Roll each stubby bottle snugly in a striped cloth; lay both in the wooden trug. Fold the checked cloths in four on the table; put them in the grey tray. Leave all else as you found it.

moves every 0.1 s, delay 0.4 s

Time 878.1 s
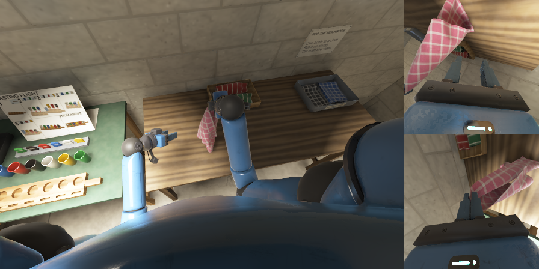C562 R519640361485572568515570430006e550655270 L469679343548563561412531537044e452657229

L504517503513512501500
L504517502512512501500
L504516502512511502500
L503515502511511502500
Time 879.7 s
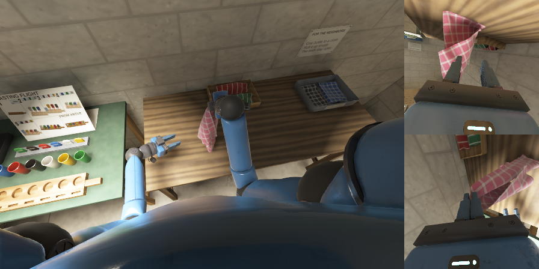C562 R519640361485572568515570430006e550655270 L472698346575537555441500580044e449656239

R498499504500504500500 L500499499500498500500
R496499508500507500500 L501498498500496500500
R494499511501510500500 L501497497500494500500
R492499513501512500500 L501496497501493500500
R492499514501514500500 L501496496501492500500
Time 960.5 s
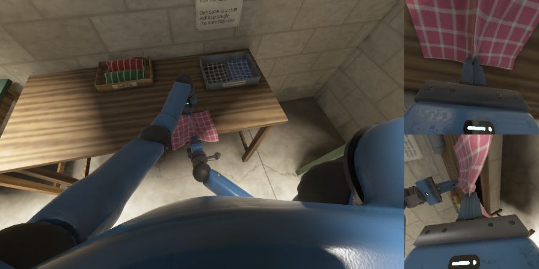C562 R496685341482544588509590457003e572655243 L487687382500600500402500480004e468618304

R501478501 L501479500
R500479500 L501479500
R500478500500499499500 L501479500
R501478500 L501480500
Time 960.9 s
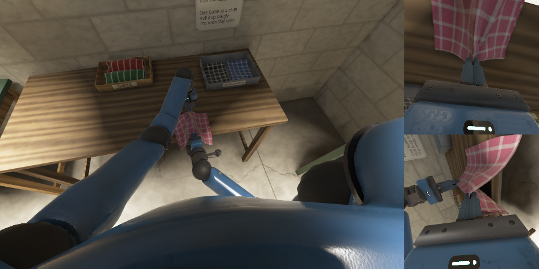C562 R496675341482544588510590457003e572655243 L487679382500600500402500480004e468619304

R501481500 L501482500
R500484500 L500484500
R500488500 L500488500
R500493500 L500493500
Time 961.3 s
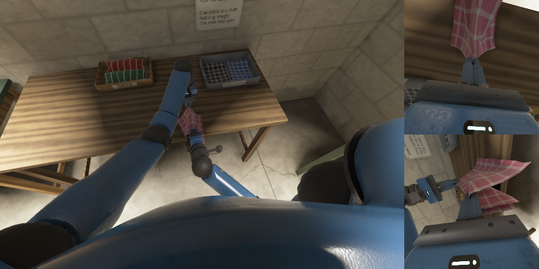C562 R496666341482544588511590458003e571655244 L487669382500600500402500480004e469619304

R500497500
hold
hold
B502500500
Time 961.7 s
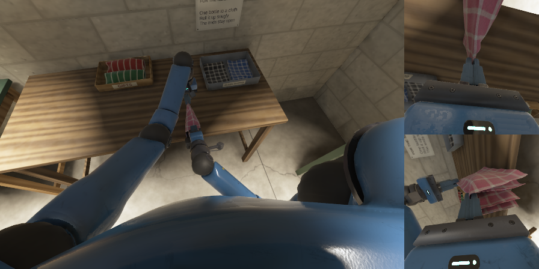C562 R496660341482544588511590458003e570655245 L488663382500600500402500480004e469617305

B508500500
R500500500500500499500 B516500500
B522500500
B521500500
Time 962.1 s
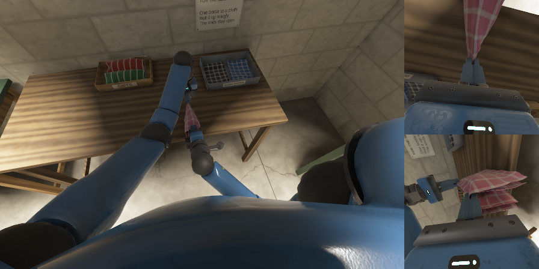C562 R496659341482544588511590458003e569655245 L488663382500600500402500480004e469617305

B514500500
R500499499
hold
hold
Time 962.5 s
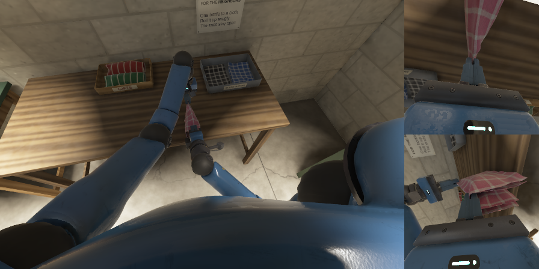C562 R496659341483544588512590458003e570655244 L488663382500600500402500480004e469617304

hold
hold
hold
hold
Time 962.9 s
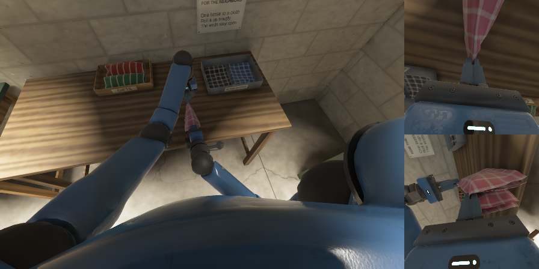C562 R496659341483544588512590458003e569655245 L488663382500600500402500480004e469617305

hold
hold
hold
hold
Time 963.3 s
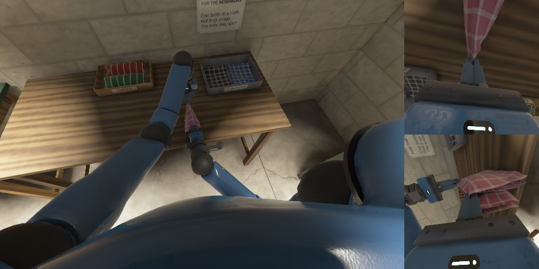C562 R496659341483544588512590457003e569655244 L488663381500600499402500480004e469617304

hold
hold
hold
hold
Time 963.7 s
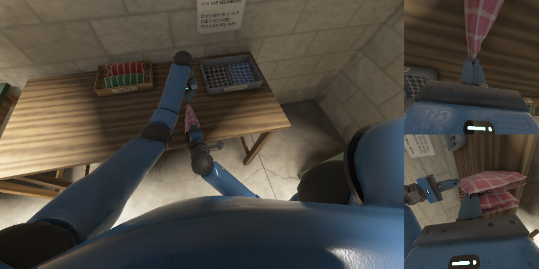C562 R496659341483544588512590458003e569655245 L488663382500600500402500480004e469617306

hold
hold
hold
hold
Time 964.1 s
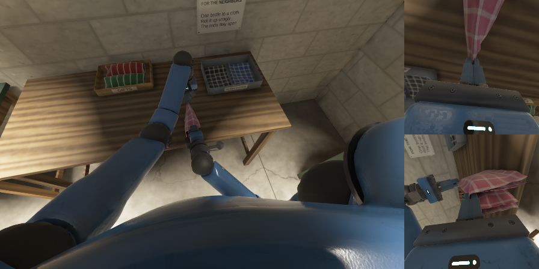C562 R496659341483544588512590458003e569655245 L488663382500600500402500480004e469617305

hold
hold
hold
hold
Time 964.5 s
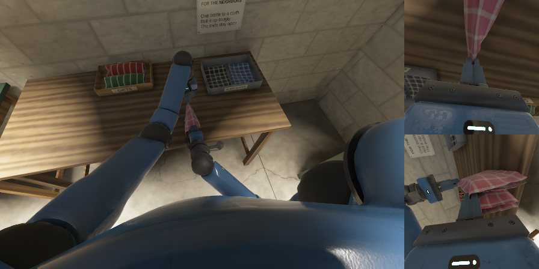C562 R496659341483544588512590458003e569655245 L488663382500600500402500480004e469617305

R498500500500499499500 L498500500500500499500
R496502499501498498500 L496501499500500498500
R493503498501497496500 L494503498501500496500
R491505497501496494500 L491505498501500495500
R489506497502494492500 L489506497502500493500
R488507497502493491500 L488507497502500492500
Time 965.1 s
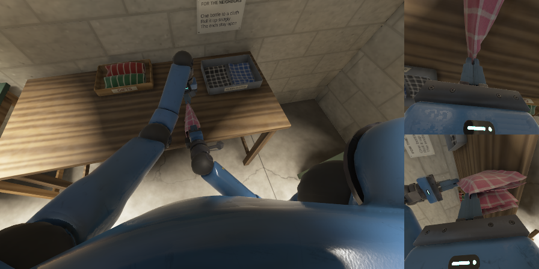C562 R496659341482544588513590458003e569655245 L487663382500600500402500480004e469617305

R488509497502492490500 L488508497501499492500
R488510497502492489500 L489509497501500492500
R489511497503491488500 L490510497502500492500
R490511497503491488500 L491510497502500492500
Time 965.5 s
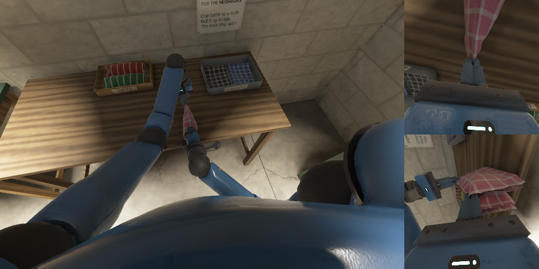C562 R492661340480544588523589461003e568656246 L484665381508600502402508480004e464622303

R492510497502492489500 L492509497502500492500
R493508498502493490500 L493508497501500494500
R494506498501495493500 L495505498501500496500
R497504499501497496500 L497503499500500497500
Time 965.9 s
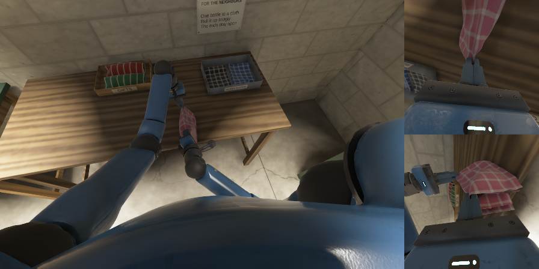C562 R487666339477544587543585468003e568656247 L479669380520598504404520480004e458627299

L499501500
R500500499
hold
hold
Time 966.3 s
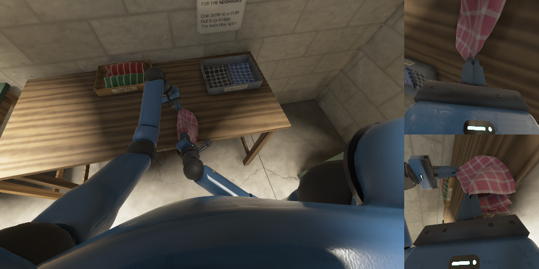C562 R484670338475545586558578476003e567656248 L476673379529595506406530481004e455630296

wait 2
L500500500 B500504500
B500515500
R499500500 B500529500
B500539499
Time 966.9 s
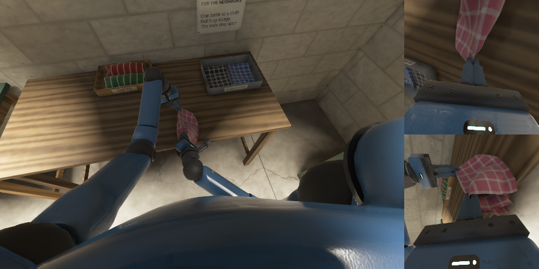C562 R483670338474545586559578477003e567656248 L475673379530595506407531481004e454630296

B500540499
B500532500
B500517500
hold
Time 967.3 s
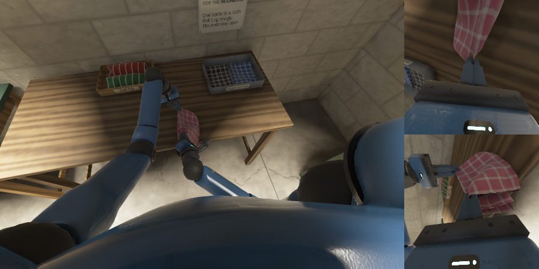C562 R482670338474545585558578477003e564656247 L474673378529595506406530481004e451630296

hold
hold
hold
R495499499500500499500
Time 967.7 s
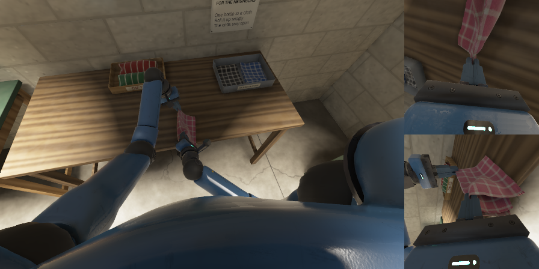C562 R485670338475545586560577477003e571656249 L477673379531595506407532481004e458630297

hold
hold
R502500500
hold
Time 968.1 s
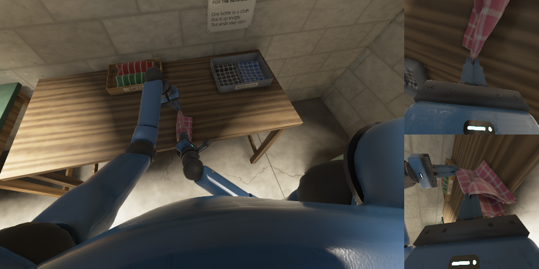C562 R483670338474545585558578477003e565656247 L474673378530595506407530481004e452630296

hold
hold
R498501499500499498500 L497501499500500499500
R497503499501498496500 L497502499501500498500
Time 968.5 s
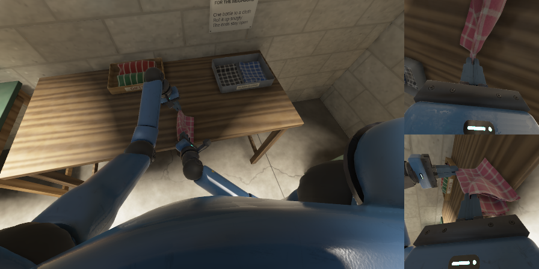C562 R484670338474545585559577477003e567656248 L475673379530595506407531481004e454630296

R496505499502496494500 L496505499501500496500
R495507498502493492500 L494507498501500494500
R493510498502491489500 L492509497501500493500
R491512498503491487500 L491510497502500493500
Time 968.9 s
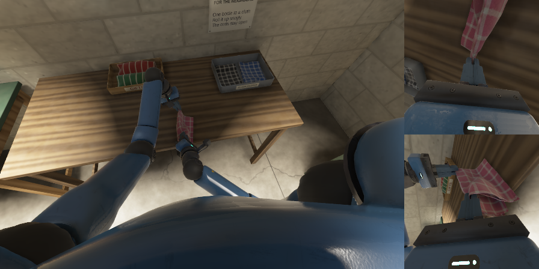C562 R483670338474545585560577477003e567656248 L475673379531595506407531481004e454630296

R490511497503491487500 L490511498502499492500
R491511497503490487500 L491511497501499492500
R491512497503490487500 L491510497502500492500
R491511497503491487500 L491510497502500492500
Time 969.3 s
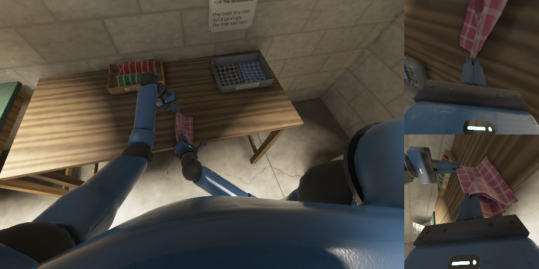C562 R481674337472546584571569486003e566656248 L472676378538592507410539482004e451632294

R491511497502491488500 L490510497502500493500
R490511497502491489500 L489510497501500493500
R489510497502493491500 L489509497501500494500
R489510497502494492500 L489508497501500495500
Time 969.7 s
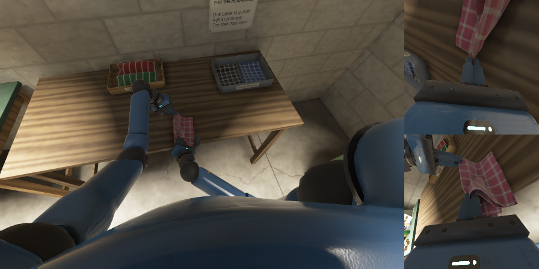C562 R477679336469548582585553501003e565656249 L468681377549587510415550483004e446635291

R488510497502493492500 L488509497501500495500
R488510496502493493500 L488509497501500495500
R488509496502494493500 L488508497501500495500
R489509497502495493500 L488508497501500496500
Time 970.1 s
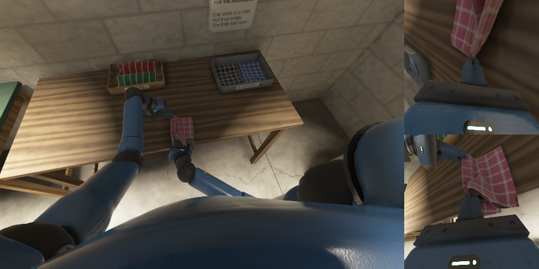C562 R472684335467550580591538513003e562656251 L464686375558581512421559484004e442636289

R490508498501495494500 L489508498501500496500
R491507497501495495500 L492507498501500496500
R493505498501497496500 L494505498
R496503499500498498500 L496503499500500499500
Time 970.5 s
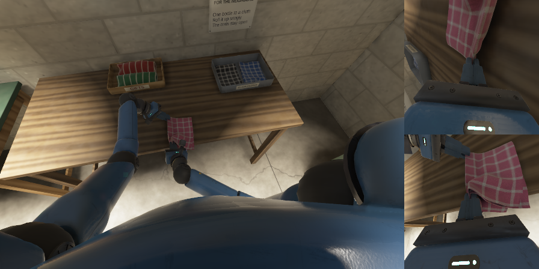C562 R467689333465551578593527524003e559657253 L458690374564576513426565485004e438636289

R499501499500499499500
hold
hold
hold
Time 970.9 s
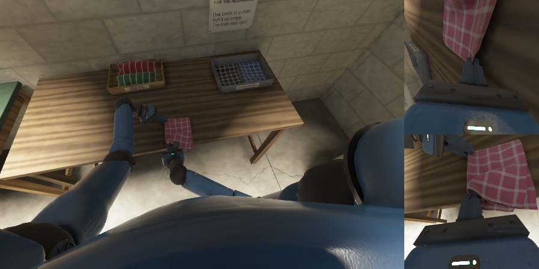C562 R463692332465553577594518530003e556657254 L454693373568572514429569486004e436635289

hold
L500499499
L499499499
R500500499
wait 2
